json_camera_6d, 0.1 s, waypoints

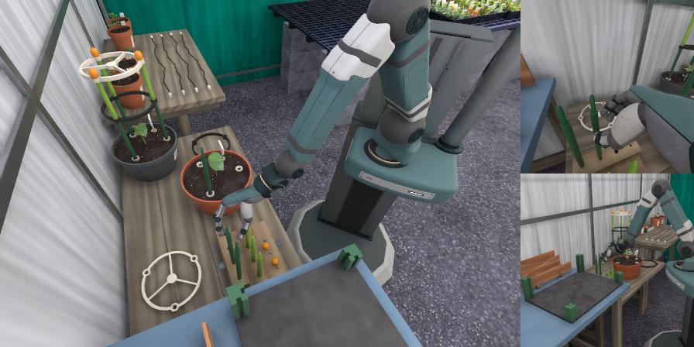R -76 154 670, -19 97 16, -96 -21 18, 32, tips 15 23 125, 24 70 126, 7 71 125. Base. Camera 813, 1 -67 -74
{"arm": {"position": [-0.076, 0.154, 0.670], "rotation": [-0.207, 0.119, -0.971, -0.960, -0.214, 0.179], "gripper": 0.032, "thumb": [0.015, 0.023, 0.125], "index": [0.024, 0.070, 0.126], "middle": [0.007, 0.071, 0.125]}, "base": [0.000, 0.000, 0.000]}

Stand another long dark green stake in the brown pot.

{"arm": {"position": [-0.078, 0.164, 0.664], "rotation": [-0.197, 0.122, -0.973, -0.965, -0.201, 0.170], "gripper": 0.033, "thumb": [0.015, 0.023, 0.125], "index": [0.024, 0.070, 0.126], "middle": [0.007, 0.071, 0.125]}, "base": [0.000, 0.000, 0.000]}
